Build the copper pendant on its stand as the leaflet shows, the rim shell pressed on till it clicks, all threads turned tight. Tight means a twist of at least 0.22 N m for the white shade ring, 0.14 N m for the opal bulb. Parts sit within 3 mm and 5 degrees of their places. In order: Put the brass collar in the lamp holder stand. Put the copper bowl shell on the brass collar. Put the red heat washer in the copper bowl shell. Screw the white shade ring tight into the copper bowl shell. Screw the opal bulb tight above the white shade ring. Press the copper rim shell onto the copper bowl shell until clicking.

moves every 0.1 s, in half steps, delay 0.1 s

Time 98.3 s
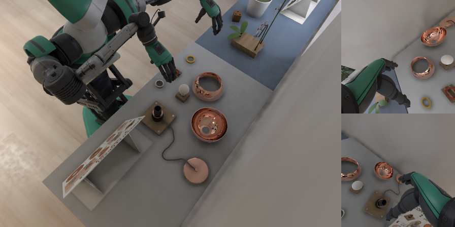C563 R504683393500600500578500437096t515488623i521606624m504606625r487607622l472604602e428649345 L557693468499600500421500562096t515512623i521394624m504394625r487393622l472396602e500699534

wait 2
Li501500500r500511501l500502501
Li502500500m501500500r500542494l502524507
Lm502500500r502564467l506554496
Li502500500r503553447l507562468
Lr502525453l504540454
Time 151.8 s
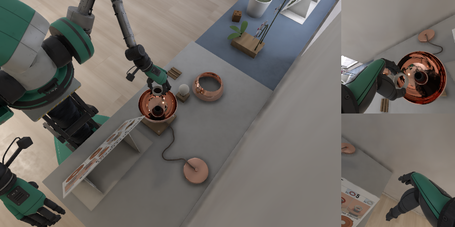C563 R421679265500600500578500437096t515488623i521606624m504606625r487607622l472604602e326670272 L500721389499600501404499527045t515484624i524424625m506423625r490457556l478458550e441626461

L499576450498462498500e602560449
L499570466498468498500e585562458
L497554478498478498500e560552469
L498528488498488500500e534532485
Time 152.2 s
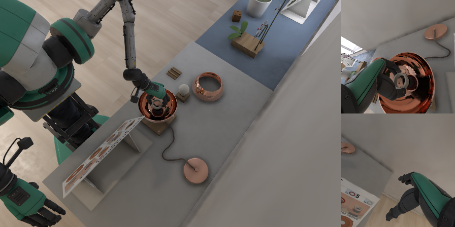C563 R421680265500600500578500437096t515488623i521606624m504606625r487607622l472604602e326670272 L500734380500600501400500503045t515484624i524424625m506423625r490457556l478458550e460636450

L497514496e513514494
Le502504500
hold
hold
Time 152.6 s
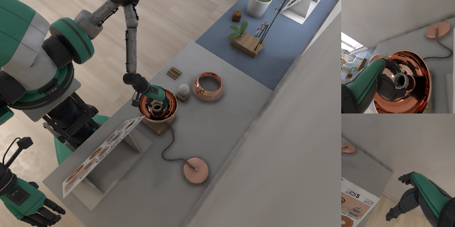C563 R421679265500600500578500437096t515488623i521606624m504606625r487607622l472604602e326670272 L500737379500600500400500499045t515484624i524424625m506423625r490457556l478458550e464640448

hold
L502506500e508510499
L506512497e514518500
L506516499500498500500e516524502
L504518499e514522502
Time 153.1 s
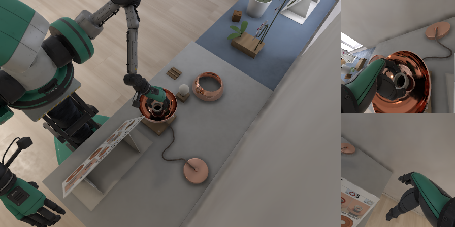C563 R421679265500600500578500437096t515488623i521606624m504606625r487607622l472604602e326670272 L500739378500600500400500499045t515484624i524424625m506423625r490457556l478458550e466642449

L500520500e512518498
L498522500
L498522500
L498522500
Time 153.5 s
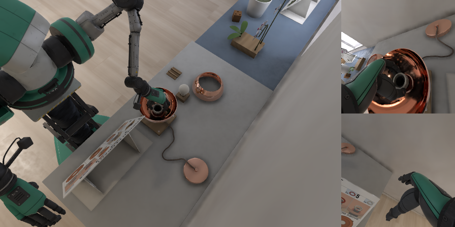C563 R421679265500600500578500437096t515488623i521606624m504606625r487607622l472604602e326670272 L501743379500600500400500499045t515484624i524424625m506423625r490457556l478458550e468646448

L500514500
hold
L498502500
hold
hold
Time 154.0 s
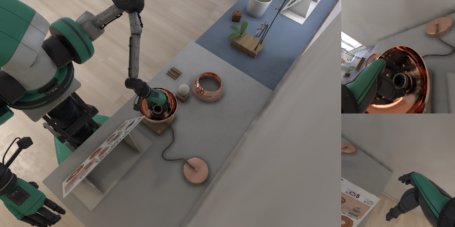C563 R421679265500600500578500437096t515488623i521606624m504606625r487607622l472604602e326670272 L501745379500600500400500499045t515483624i524424625m506423625r490457556l478458550e469647447

L500502498500544500500t501481497i499509498m500511497
L500502500500586500500t501479496i499510498m500512497e479514578
L498500500498612500500t502477496i499511498m500512497
L498502500498608500500e468486547
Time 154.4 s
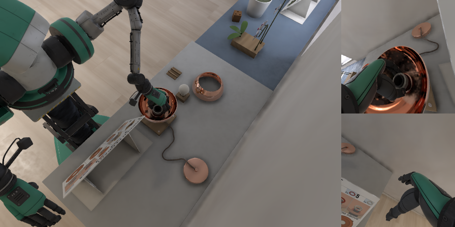C563 R421680265500600500578500437096t515488623i521606624m504606625r487607622l472604602e326670272 L501746379500600500406500534044t515484624i524425625m506424625r490457556l478458550e467648454

L500500500498582500500
L500500500500550500500
L500502498500532500500
L500502498500528500500e494478475
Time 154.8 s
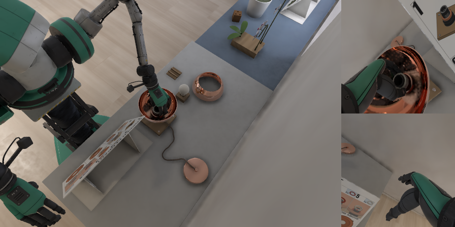C563 R421679265500600500578500437096t515488623i521606624m504606625r487607622l472604602e326670272 L500746379500600500434500575044t515484625i524426625m506424625r490457556l478458550e462643458

L500502500500526500500
L500502500498526500500
L502502498498526500500e484450415
L501500496500528500500e491470437
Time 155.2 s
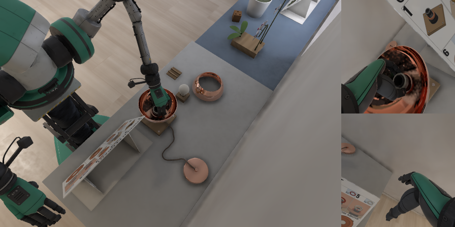C563 R421679265500600500578500437096t515488623i521606624m504606625r487607622l472604602e326670272 L500745379500600500450500586044t515484625i524426625m506424625r490457556l478458550e460636450

L501500496500550500500e505496465
L501500496498582500500e522520487
L501500496498606500500t500475495i500507499m500509498e538540499
L499500496498612500500e549562517
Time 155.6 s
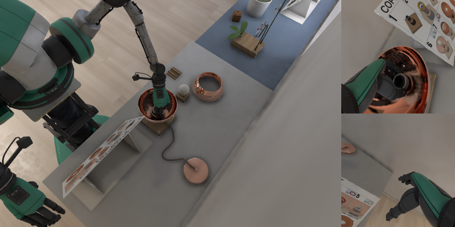C563 R421679265500600500578500437096t515488623i521606624m504606625r487607622l472604602e326670272 L500745379500600500489500599044t516485625i524427625m506426625r490457556l478458550e460633441

L501500496500614500500e556580524
L501500496500614500500e556588512
L503500495498612498500e551584491
L503500495498612500500e543572464
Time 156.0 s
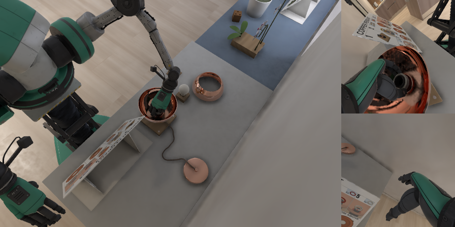C563 R421679265500600500578500437096t515488623i521606624m504606625r487607622l472604602e326670272 L500746379500600501563500578044t517486625i524427625m506426625r490457556l478458550e470647443

L503500495498612500500t497475495m500508497e534556441
L503500494500612500500e526546430
L501500492498612498500
L501500492498614498500t496477495i498510498m500511497e513530434
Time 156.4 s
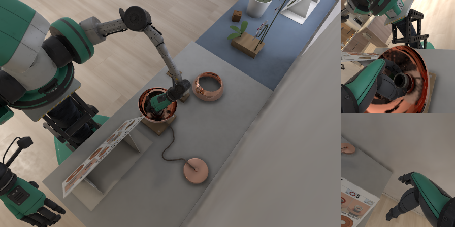C563 R421679265500600500578500437096t515488623i521606624m504606625r487607622l472604602e326670272 L500746380500600500599500513044t517484625i525425625m506424625r490457556l478458550e477658434

L501500492498614500500e504520443
L499500492500612500500e499508450
L499500492500582498500
L499500490500542498500
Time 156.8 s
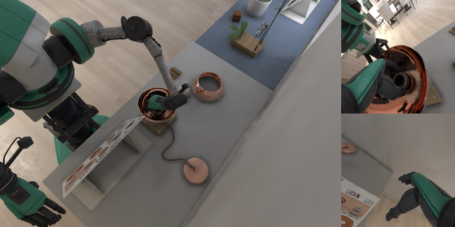C563 R421679265500600500578500437096t515488623i521606624m504606625r487607622l472604602e326670272 L501745380499600500580501440044t517483625i525425625m507424625r490457556l478458550e478662423

hold
hold
hold
Lt497486498i499507499m500508498
L497500492498498500500t499497500i500502500m500502500
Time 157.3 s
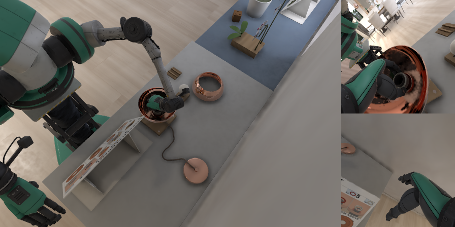C563 R421679265500600500578500437096t515488623i521606624m504606625r487607622l472604602e326670272 L501746380500600501574501433044t517483624i525424625m507423625r490457556l478458550e478661421

L497500492498496500500t500501500i500499500m500499500
Lt500501500i500499500m500499500
Lt499502500i499498500m500498500
L499500494500490498500t499502500i499498500m500498500
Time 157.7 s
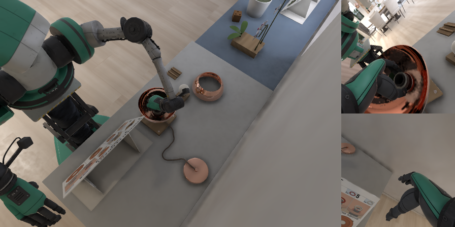C563 R421679265500600500578500437096t515488623i521606624m504606625r487607622l472604602e326670272 L501746379499600500575501434048t518485625i526422626m507421625r490457556l478458550e478661421

L499500496500456498500t499506500i499494500m500494500r500501502l500501501
L502500498500420500500t499505500i499495500m499496500r500502506l500502505
L502500502500396500500t499503500r500501504l500501504
L502500502500388500500t499501500i499499500r500502504l501502504
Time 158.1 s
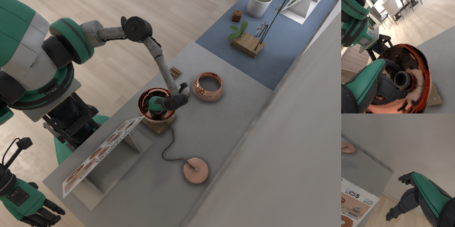C563 R421679264500600500578500437096t515488623i521606624m504606625r487607622l472604602e326670272 L500746378500600501593500464058t516490625i524416626m507417625r490459559l478460553e478662424

L502498502498386500500i500501500r500501505l501501504
L500496502498386500500t499500500i500501500l501501504e490496598
L500496502498386500500r500500504
L500498500498386500500
